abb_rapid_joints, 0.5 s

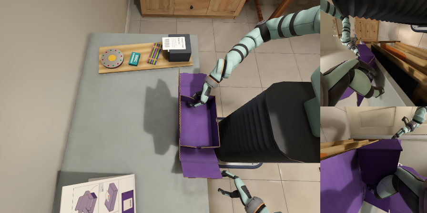R joints 17 38 -38 110 47 -44 -46, 451 -110 824, 71 -1 -70, 1 100 0, 0, tips 14 39 100, 17 48 103, 4 47 102. L joints -4 69 -28 126 69 -27 -63, 354 245 852, 67 -2 -75, 2 100 -1, 33, tips 12 -17 105, 17 -62 105, 4 -62 105. Torso joints 284. Base. Camera 592 174 1533, 1 -33 -94, -100 -2 0
T_ROB_R: MoveAbsJ [16.9,38.1,-38.2,110.5,47.0,-43.9,-46.2], vmax, fine, tool0;
T_ROB_R: g_MoveTo 0.0;
T_ROB_R: Set_thumb [13.9,38.7,100.3];
T_ROB_R: Set_index [17.0,48.0,103.4];
T_ROB_R: Set_middle [3.5,47.0,102.3];
T_ROB_L: MoveAbsJ [-3.8,68.9,-27.7,126.4,69.0,-26.6,-63.2], vmax, fine, tool0;
T_ROB_L: g_MoveTo 33.2;
T_ROB_L: Set_thumb [12.3,-16.6,104.6];
T_ROB_L: Set_index [17.4,-62.4,105.1];
T_ROB_L: Set_middle [3.9,-62.3,105.3];
Set_torso [284.4];
Set_base [0.0,0.0,0.0];

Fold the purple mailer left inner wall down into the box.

T_ROB_R: MoveAbsJ [16.4,37.9,-38.4,110.0,46.1,-42.4,-47.3], vmax, fine, tool0;
T_ROB_R: Set_thumb [15.4,60.9,86.3];
T_ROB_R: Set_index [16.6,27.2,91.7];
T_ROB_R: Set_middle [3.8,39.4,98.2];
T_ROB_L: MoveAbsJ [9.0,71.0,-32.3,122.3,103.9,-29.7,-72.9], vmax, fine, tool0;
T_ROB_L: g_MoveTo 33.4;
T_ROB_L: Set_thumb [12.3,-16.3,104.6];
T_ROB_L: Set_index [17.4,-62.0,105.0];
T_ROB_L: Set_middle [3.9,-62.4,105.2];
Set_base [0.0,-0.1,0.0];
